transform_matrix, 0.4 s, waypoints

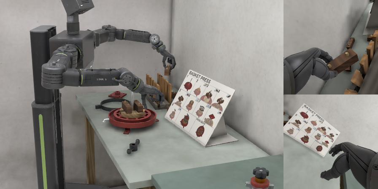R 491 -329 229, 20 19 -96, 89 38 26, 59, tips 12 4 105, 20 75 105, 6 75 106, -9 34 55, -18 33 50. L 524 495 188, -1 -13 -99, -100 9 0, 23, tips 13 -22 104, 20 -57 105, 5 -57 105, -8 -34 48, -18 -34 43. Base. Camera 625 -2110 847, -10 95 -31, 99 11 1
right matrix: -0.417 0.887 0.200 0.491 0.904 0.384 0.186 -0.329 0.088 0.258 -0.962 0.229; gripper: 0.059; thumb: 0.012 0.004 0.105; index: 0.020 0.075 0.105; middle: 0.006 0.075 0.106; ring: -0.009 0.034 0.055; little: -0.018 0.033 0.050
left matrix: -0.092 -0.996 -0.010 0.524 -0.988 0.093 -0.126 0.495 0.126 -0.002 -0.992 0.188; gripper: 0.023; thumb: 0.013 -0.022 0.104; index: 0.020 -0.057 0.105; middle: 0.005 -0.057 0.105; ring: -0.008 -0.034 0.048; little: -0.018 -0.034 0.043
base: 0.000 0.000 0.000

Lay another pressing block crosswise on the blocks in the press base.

right matrix: -0.417 0.886 0.200 0.491 0.904 0.383 0.188 -0.329 0.089 0.260 -0.962 0.229; little: -0.018 0.033 0.049
left matrix: -0.354 -0.934 -0.046 0.511 -0.925 0.357 -0.128 0.380 0.136 -0.003 -0.991 0.224; gripper: 0.008; thumb: 0.015 -0.045 0.096; index: 0.019 -0.047 0.102; middle: 0.004 -0.045 0.101; ring: -0.009 -0.035 0.047; little: -0.018 -0.035 0.043
